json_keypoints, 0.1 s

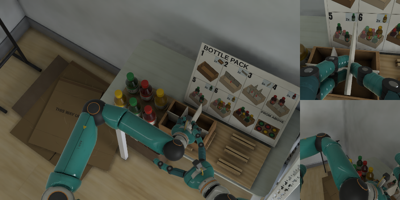R 384 -49 455, 47 85 -24, 88 -48 3, 126, tips 0 -75 146, 12 74 147, -12 74 147. L 578 -8 182, 73 6 -68, 1 -100 -8, 0, tips 0 7 145, 12 -7 146, -12 -7 146. Camera 2 -255 1768, 34 25 -91, 45 -89 -7
{"right": {"points": [327.7, -150.8, 484.0, 320.4, -14.1, 452.6, 448.5, -84.3, 457.0], "thumb": [0.0, -74.9, 145.6], "index": [11.5, 73.6, 146.7], "middle": [-11.5, 73.6, 146.7]}, "left": {"points": [490.3, -15.3, 264.2, 577.9, -17.5, 181.6, 577.6, 2.4, 183.2], "thumb": [0.0, 7.0, 144.6], "index": [11.5, -6.7, 146.3], "middle": [-11.5, -6.6, 145.9]}}

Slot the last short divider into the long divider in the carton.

{"right": {"points": [327.9, -150.9, 483.9, 320.5, -14.2, 452.5, 448.6, -84.4, 456.9]}, "left": {"points": [491.2, -18.7, 253.3, 577.2, -18.9, 169.0, 576.9, 1.0, 171.0], "thumb": [0.0, -18.8, 128.1], "index": [11.5, 12.9, 135.5], "middle": [-11.5, 12.9, 135.2]}}
